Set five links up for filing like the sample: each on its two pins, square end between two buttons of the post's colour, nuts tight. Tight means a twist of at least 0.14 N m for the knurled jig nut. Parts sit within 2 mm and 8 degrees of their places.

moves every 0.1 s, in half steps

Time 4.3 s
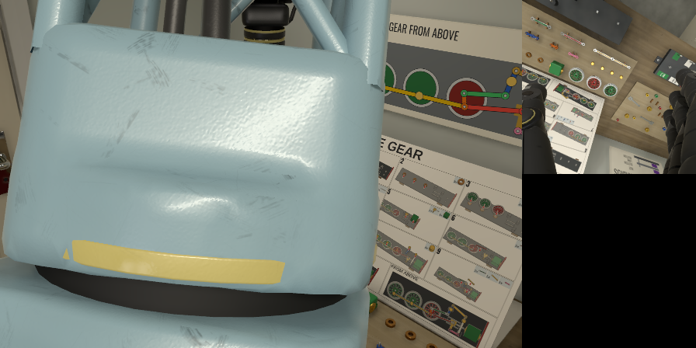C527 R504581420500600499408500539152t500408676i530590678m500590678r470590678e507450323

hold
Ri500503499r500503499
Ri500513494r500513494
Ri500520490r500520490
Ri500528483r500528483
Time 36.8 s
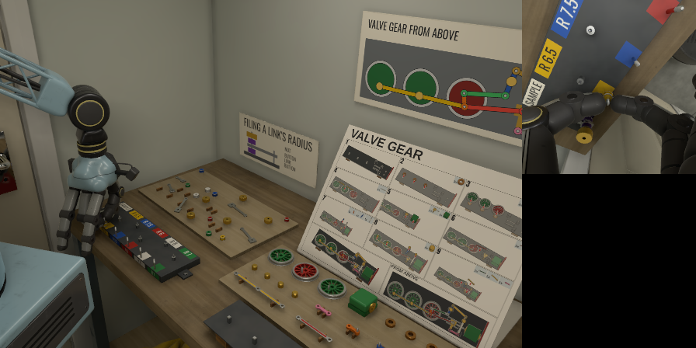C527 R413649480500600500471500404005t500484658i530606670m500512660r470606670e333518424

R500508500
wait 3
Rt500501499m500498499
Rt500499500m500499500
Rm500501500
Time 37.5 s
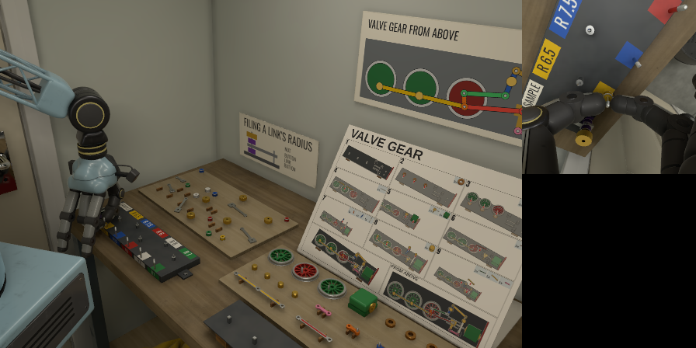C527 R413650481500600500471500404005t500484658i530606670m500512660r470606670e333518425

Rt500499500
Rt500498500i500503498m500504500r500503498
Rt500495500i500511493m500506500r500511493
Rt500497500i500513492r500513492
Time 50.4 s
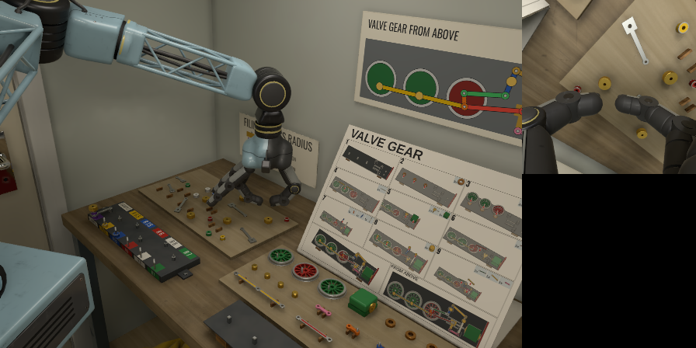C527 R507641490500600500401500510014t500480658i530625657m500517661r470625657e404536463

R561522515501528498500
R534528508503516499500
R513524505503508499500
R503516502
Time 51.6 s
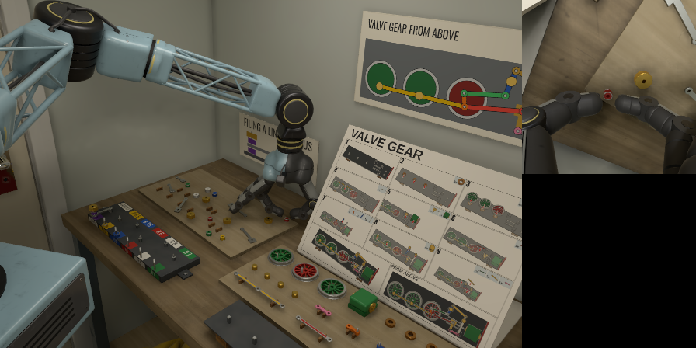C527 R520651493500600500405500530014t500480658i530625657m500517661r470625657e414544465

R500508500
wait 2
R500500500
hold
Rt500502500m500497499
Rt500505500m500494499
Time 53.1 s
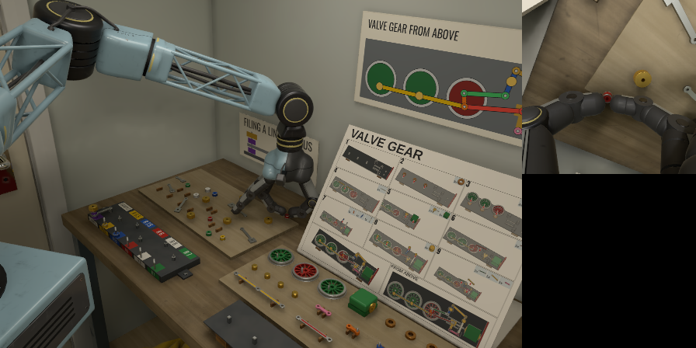C527 R519648493500600500405500530004t500483658i530618663m500511660r470618663e413542465

R450440483i500492506r500492506e441462491
R417450472i500492505r500492505
R389466461
R376482456i500496503r500495503
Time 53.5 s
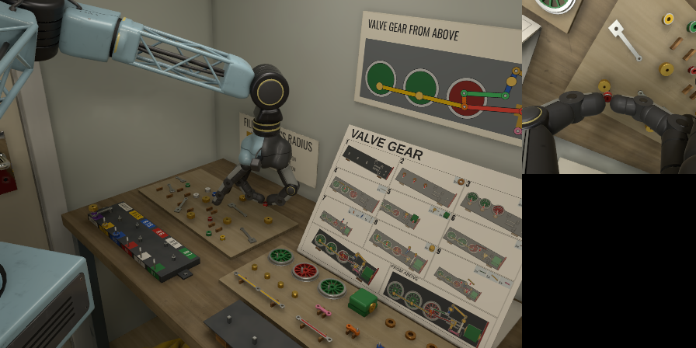C527 R503638487500600501404500530004t500484658i530608669m500511660r470608669e396532461

R370494453
R368502453e381476459
R368502453e382482452
R369500452i500501499e384478444
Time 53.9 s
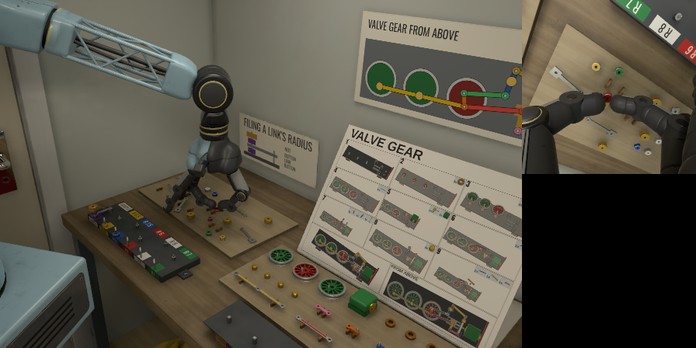C527 R475637477500600501405500530004t500484658i530607671m500511660r470606671e370526452

R370500453e382478436
R370500453e391476430
R372502454i500499500e396476424
R383504458e405484424
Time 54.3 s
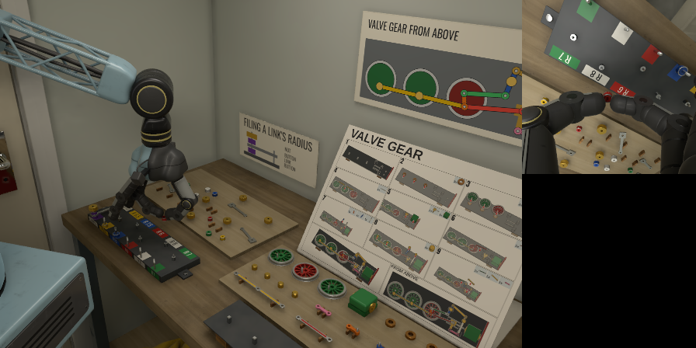C527 R448637467500600501405500530004t500484658i530607670m500511660r470606671e346521437

R401506463i500498501e424488433
R431512476e448496454
R460518486
R484518495
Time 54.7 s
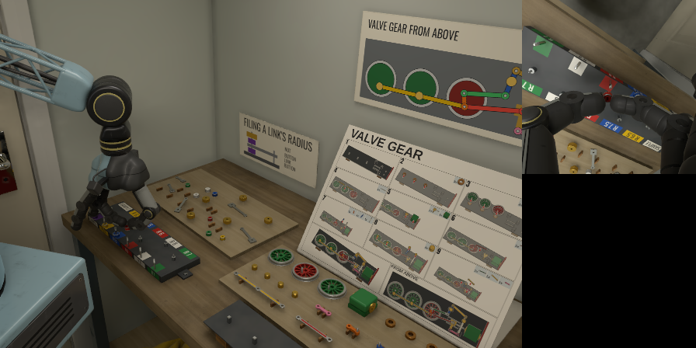C527 R432640461500600501405500530004t500484658i530606671m500511660r470606671e333520426

R497512498
hold
hold
hold
R502502501
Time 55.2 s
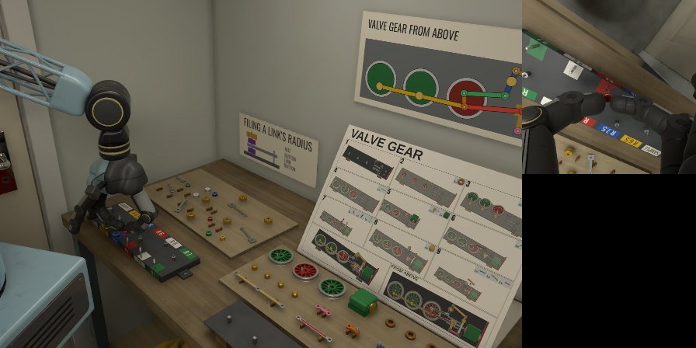C527 R431641461500600500405500530004t500484658i530606671m500511660r470606671e334521426

R501506503
R501510503
R502510501
R502510501
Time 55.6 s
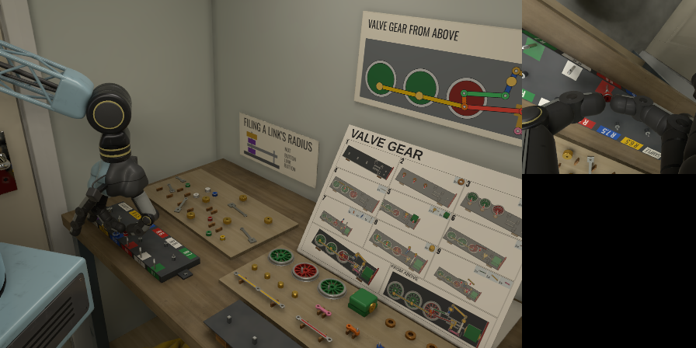C527 R431643462500600500405500530004t500484658i530606671m500511660r470606671e334522427

R500510500
R500510500
R500510500
R500510500
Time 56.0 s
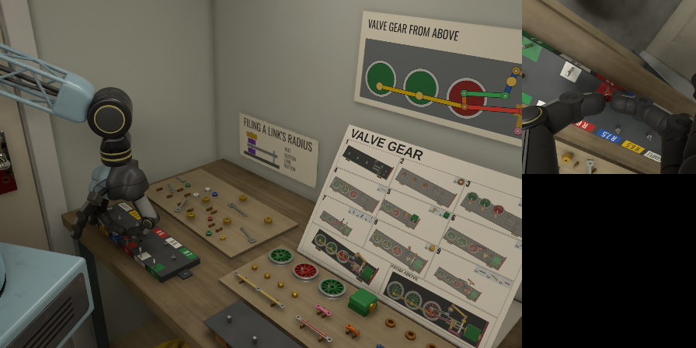C527 R431645462500600500405500530004t500484658i530606671m500511660r470606671e334523428

R500510500
R501510498
R500510500
R500510500
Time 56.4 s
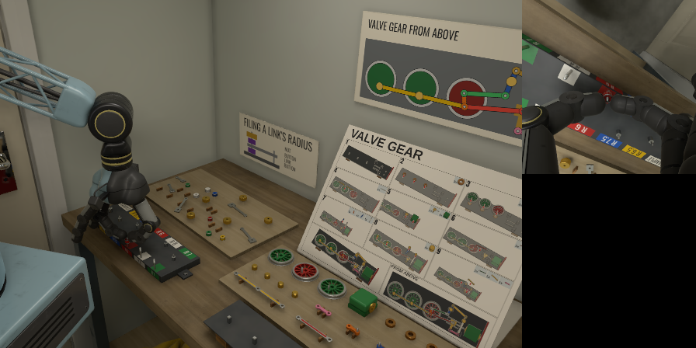C527 R431648462500600500405500530004t500484658i530606671m500511660r470606671e334525429

R500510500
R500510500
R500510500
R501506498
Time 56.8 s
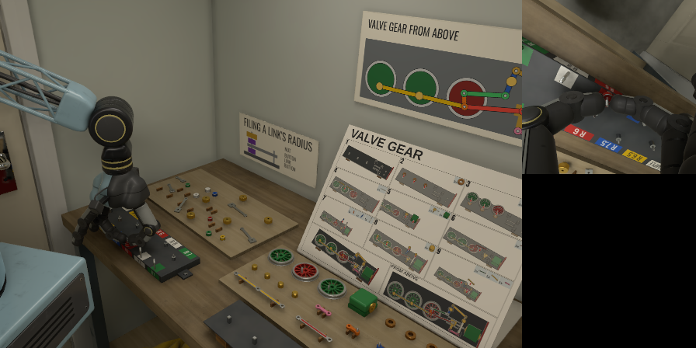C527 R431650462500600500405500530004t500484658i530606671m500511660r470606671e335526429

Re496510500
hold
R500502500
hold
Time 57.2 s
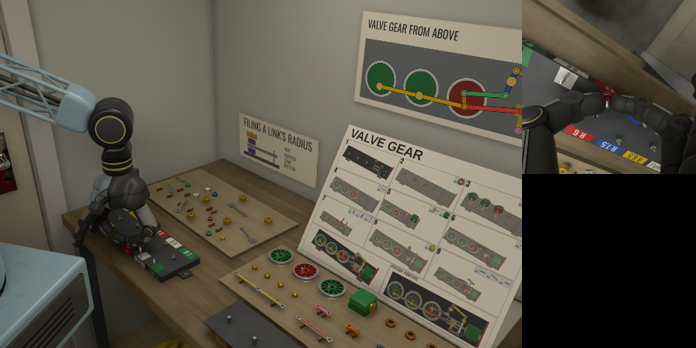C527 R431650462500600500405500530004t500484658i530606671m500511660r470606671e334527429

R500500500t500502499m500498499
Rt500500501m500499500
Rt500499500m500501500
hold
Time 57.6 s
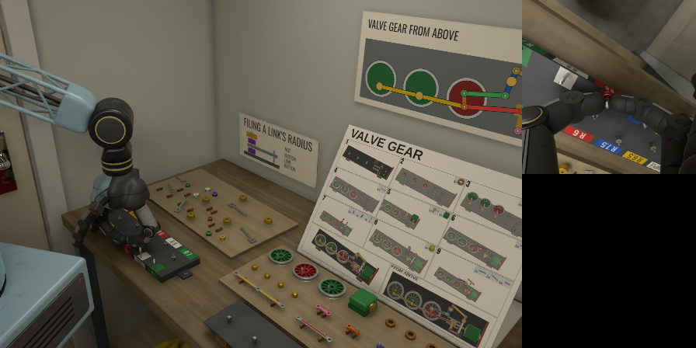C527 R431650462500600500405500530004t500484658i530606671m500511660r470606671e334527429

Rt500498500m500502500
Rt500497500i500503498m500504500r500503498
Rt500495500i500511493m500507500r500511493
Rt500496500i500514491r500514490
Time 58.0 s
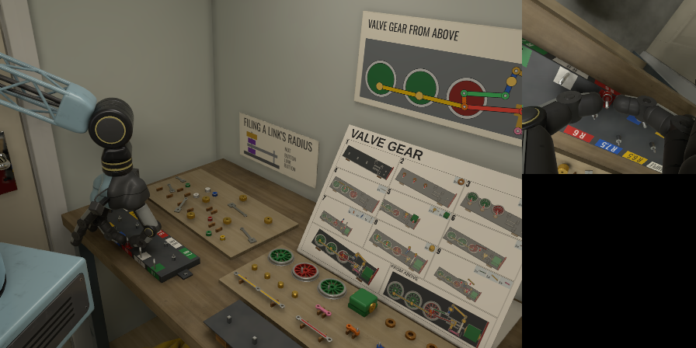C527 R431650462500600500405500530013t500480658i530612667m500516660r470612667e334527429

Rt500498500i500513490r500513490
Ri500508493r500509493
Ri500504496
Rr500503498
R500492500i500505496
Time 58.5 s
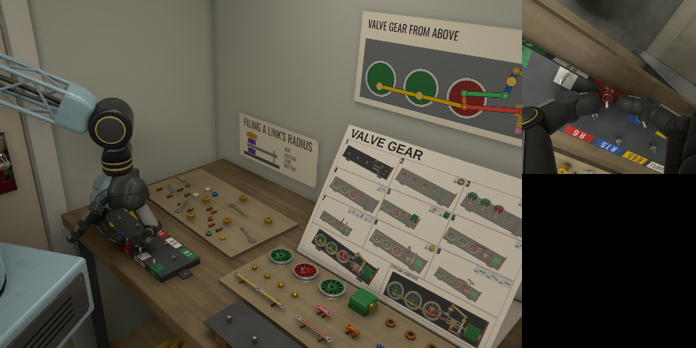C527 R431650462500600500405500530017t500479658i530619662m500519660r470624657e334527429

R502478501i500505496
R507464511500496500500i500505496r500502498
R518456533500492500500i500503497r500502498
R533464563500484500500
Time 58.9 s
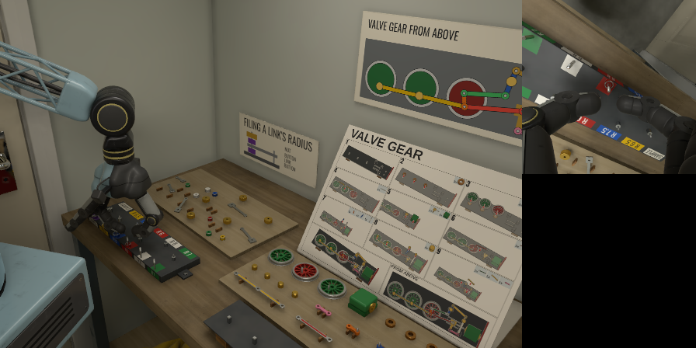C527 R433644465500600501404500527017t500479658i530623659m500519660r470623659e336523429

R550480589500478500500i500502498e547512546
R561492610500472500500i500504496r500503497
R563498618500470500500
R564498620500470500500e576530560
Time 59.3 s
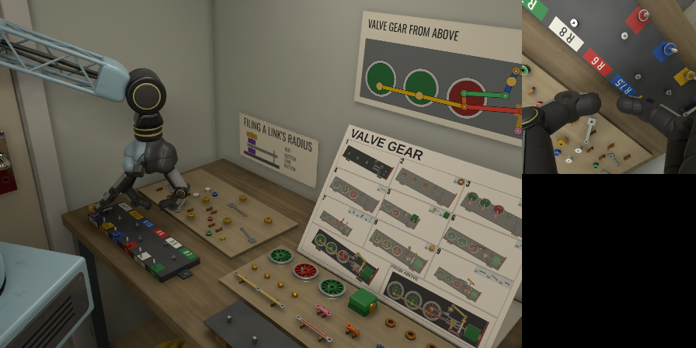C527 R445641487500600500400500508017t500479658i530622660m500519660r470623659e349526441

R564500620503470499500
R564500620503470499500i500503497
R565500619502470501500
R562504612502470501500
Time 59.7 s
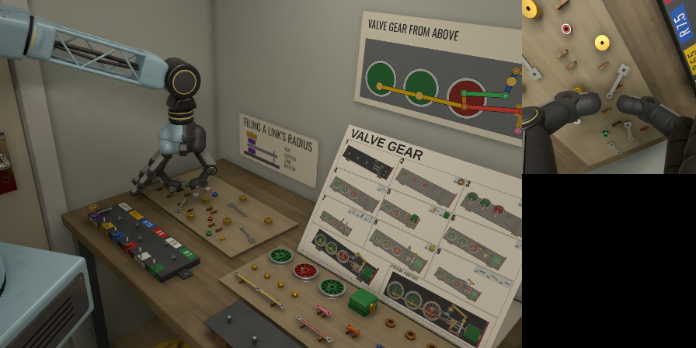C527 R458641512500600499401500485017t500479658i530621660m500519660r470623659e367533453

R554508603503474499500e582536538
R540516579504480500500i500503497e562540529
R525526552504486500500e542534520
R513530526e523524511
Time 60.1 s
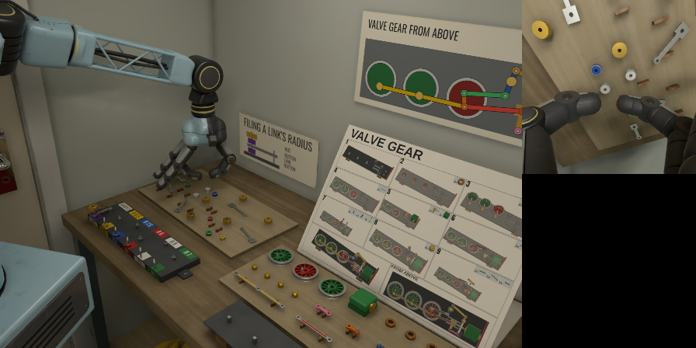C527 R467643529500600499404500471017t500479658i530620661m500519660r470623659e382541460

R504524509503498499500i500503497e507514504
R500512500e500502500
R500504500i500503497e498498499
Ri500503497
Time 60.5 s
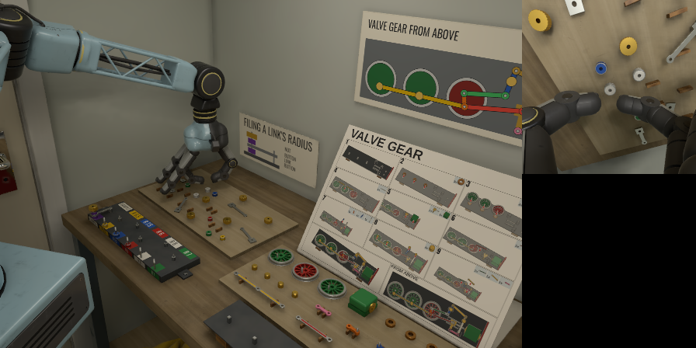C527 R468647531500600500405500469017t500479658i530619662m500519660r470623659e383543460

R500500500i500503497
Ri500503497
R499504497
R498512496
R498518496
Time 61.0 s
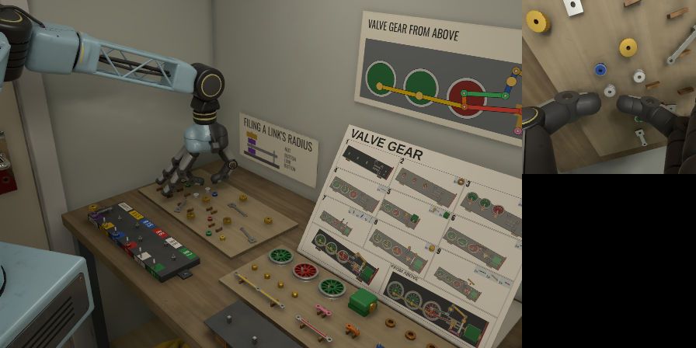C527 R468648531500600500405500469017t500479658i530616664m500519660r470623659e383543460

R498518499
R498516499
R500512500
R500506500
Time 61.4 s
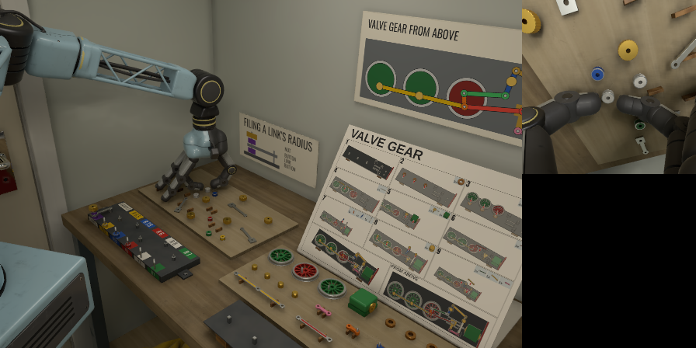C527 R467652530500600500405500469017t500479658i530616665m500519660r470623659e383545461

hold
Ri500506495
hold
hold
